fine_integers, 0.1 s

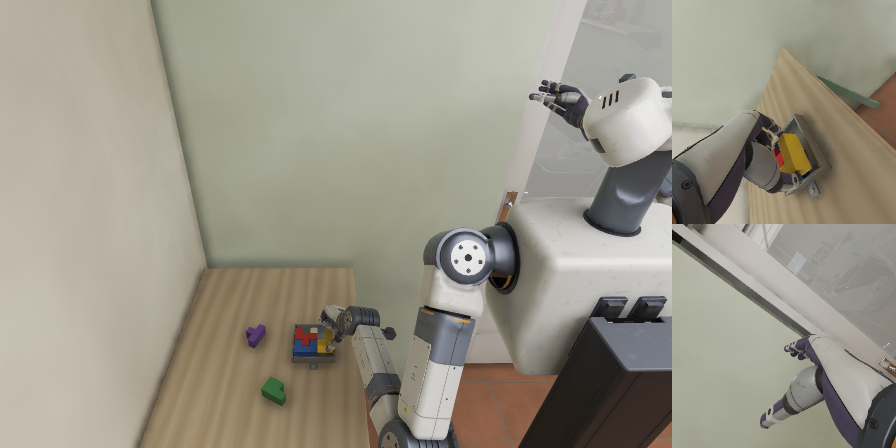R 550 -94 690, 60 79 7, 79 -61 2, 96, tips 15 -12 123, 21 106 124, 4 106 125, -13 107 122, -28 104 102. L 291 439 69, 1 44 -90, -100 0 -1, 40, tips 16 -9 125, 16 -83 126, 6 -45 62, -10 -42 56, -22 -42 51. Camera -461 461 984, 82 -4 -57, -3 -100 2
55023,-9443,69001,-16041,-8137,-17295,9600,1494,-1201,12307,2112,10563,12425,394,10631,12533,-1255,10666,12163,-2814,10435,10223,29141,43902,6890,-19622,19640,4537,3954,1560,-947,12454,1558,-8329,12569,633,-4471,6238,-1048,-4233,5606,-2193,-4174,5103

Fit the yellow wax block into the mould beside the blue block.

55020,-9433,69003,-16044,-8131,-17293,9600,1492,-1200,12307,2113,10562,12425,393,10631,12533,-1256,10666,12164,-2815,10434,10224,29158,43856,5667,-19621,19637,4541,2419,1610,-3152,12245,1682,-6154,12271,633,-4473,6230,-1070,-4259,5576,-2152,-4172,5100
